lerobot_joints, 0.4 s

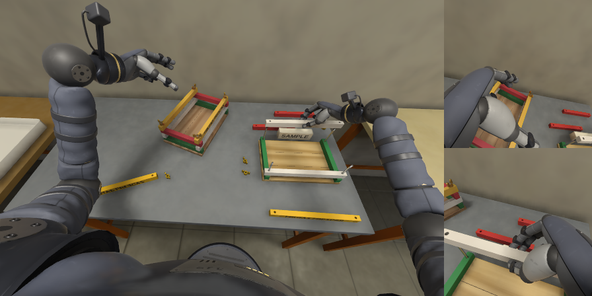R joints 41 36 -25 80 71 -64 14, 641 -216 149, -9 55 -83, 99 16 0, 13, tips 14 32 124, 24 60 126, 6 60 125, -10 43 56, -22 42 51. L joints 30 34 6 127 51 -88 72, 535 233 360, 35 -73 -58, -91 -42 -1, 96, tips 15 12 123, 23 -106 124, 6 -106 125, -10 -40 67, -22 -39 60. Torso joints 743. Base. Camera 122 14 624, 58 11 -81, 18 -98 0
{"right_j1.pos": 40.5, "right_j2.pos": 36.2, "right_j3.pos": -25.4, "right_j4.pos": 79.7, "right_j5.pos": 71.2, "right_j6.pos": -64.4, "right_j7.pos": 14.5, "right_grip.pos": 13, "right_thumb_x.pos": 14.4, "right_thumb_y.pos": 32.2, "right_thumb_z.pos": 124.2, "right_index_x.pos": 23.8, "right_index_y.pos": 59.6, "right_index_z.pos": 125.5, "right_middle_x.pos": 5.9, "right_middle_y.pos": 60.1, "right_middle_z.pos": 124.8, "right_ring_x.pos": -10.1, "right_ring_y.pos": 43.0, "right_ring_z.pos": 55.8, "right_little_x.pos": -21.8, "right_little_y.pos": 41.5, "right_little_z.pos": 50.7, "left_j1.pos": 29.9, "left_j2.pos": 34.3, "left_j3.pos": 6.1, "left_j4.pos": 126.9, "left_j5.pos": 51.1, "left_j6.pos": -88.3, "left_j7.pos": 71.6, "left_grip.pos": 100, "left_thumb_x.pos": 15.1, "left_thumb_y.pos": 12.3, "left_thumb_z.pos": 123.0, "left_index_x.pos": 23.3, "left_index_y.pos": -105.5, "left_index_z.pos": 124.3, "left_middle_x.pos": 5.9, "left_middle_y.pos": -106.1, "left_middle_z.pos": 125.3, "left_ring_x.pos": -9.8, "left_ring_y.pos": -40.1, "left_ring_z.pos": 66.6, "left_little_x.pos": -21.7, "left_little_y.pos": -39.1, "left_little_z.pos": 60.0, "t1.pos": 742.6, "forward.pos": 0.0, "left.pos": 0.0, "turn_left.pos": 0.0}

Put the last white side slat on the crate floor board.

{"right_j1.pos": 39.9, "right_j2.pos": 35.9, "right_j3.pos": -26.0, "right_j4.pos": 80.5, "right_j5.pos": 68.9, "right_j6.pos": -63.5, "right_j7.pos": 16.9, "right_grip.pos": 1, "right_thumb_x.pos": 17.5, "right_thumb_y.pos": 53.0, "right_thumb_z.pos": 117.2, "right_index_x.pos": 21.9, "right_index_y.pos": 48.8, "right_index_z.pos": 121.7, "right_middle_x.pos": 5.3, "right_middle_y.pos": 51.3, "right_middle_z.pos": 121.0, "right_ring_x.pos": -10.3, "right_ring_y.pos": 43.3, "right_ring_z.pos": 55.6, "right_little_x.pos": -21.4, "right_little_y.pos": 41.5, "right_little_z.pos": 50.7, "left_j1.pos": 29.9, "left_j2.pos": 34.3, "left_j3.pos": 6.1, "left_j4.pos": 126.9, "left_j5.pos": 51.1, "left_j6.pos": -88.3, "left_j7.pos": 71.6, "left_grip.pos": 100, "left_thumb_x.pos": 15.0, "left_thumb_y.pos": 12.0, "left_thumb_z.pos": 123.1, "left_index_x.pos": 22.6, "left_index_y.pos": -105.6, "left_index_z.pos": 124.3, "left_middle_x.pos": 5.5, "left_middle_y.pos": -106.2, "left_middle_z.pos": 125.3, "left_ring_x.pos": -9.8, "left_ring_y.pos": -40.7, "left_ring_z.pos": 66.4, "left_little_x.pos": -21.3, "left_little_y.pos": -39.7, "left_little_z.pos": 60.8, "t1.pos": 742.6, "forward.pos": 0.2, "left.pos": 0.0, "turn_left.pos": 0.0}
